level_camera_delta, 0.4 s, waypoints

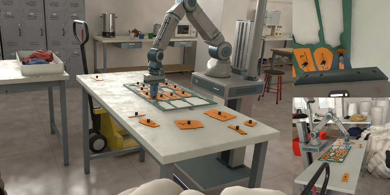R 58 470 1552, 0 100 1, -88 0 -48, 13. Base. Camera 1329, 1 30 95, 100 -4 0

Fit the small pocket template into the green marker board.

R500509500500500500487 B500500500
